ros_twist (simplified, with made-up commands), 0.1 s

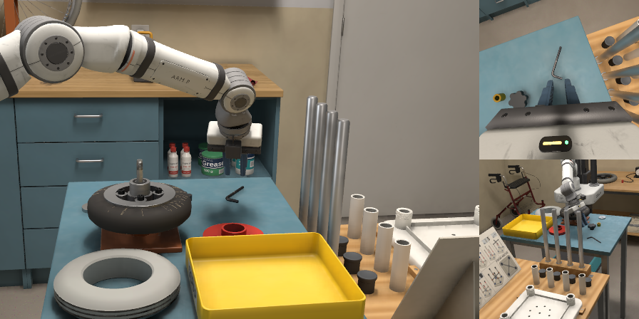R 759 385 87, 12 46 -88, 97 -26 0, 22. Base. Camera 511 -932 534, 18 94 -30, 98 -18 4

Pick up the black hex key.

twist: {linear: {x: 0.048, y: 0.197, z: -0.058}, angular: {x: 0.61, y: -0.31, z: -0.93}}
gripper: {position: 0.022}
cmd_vel: {linear: {x: 0.000, y: 0.000}, angular: {z: 0.00}}
